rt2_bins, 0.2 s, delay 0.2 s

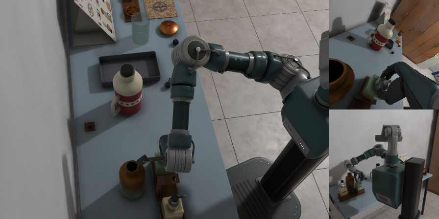R 502 -136 142, 1 0 -100, -34 -94 0, 28, tips 15 25 124, 24 68 125, 5 66 125, -10 43 56, -22 42 51. Base. Camera 805 332 1357, -27 -45 -85, -90 43 6

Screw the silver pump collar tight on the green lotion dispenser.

0 128 128 128 129 129 63 221 128 128 128 128 128 128 128 128 128 128 128 128 128 128 128 128 128 128
